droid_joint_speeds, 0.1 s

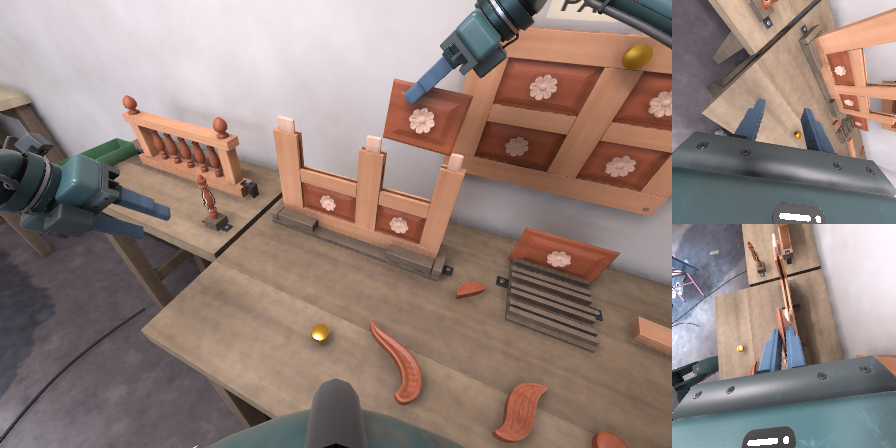R joints 106 39 -84 77 -64 73 -23, 575 -121 351, 25 58 -78, 90 -43 -3, 8. L joints 25 64 -6 119 -95 82 49, 448 287 203, 43 -44 -79, 12 -84 53, 51. Torso joints 346. Base. Head 0 42. Camera 113 0 501, 74 0 -67, 0 -100 0

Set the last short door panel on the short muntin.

[0.00, -0.03, -0.02, -0.02, -0.01, 0.03, 0.01, 1.00, 0.00, 0.00, 0.00, 0.00, 0.00, 0.00, 0.00, 0.54, 0.000, 0.000, 0.000, 0.00, 0.00, 0.00]
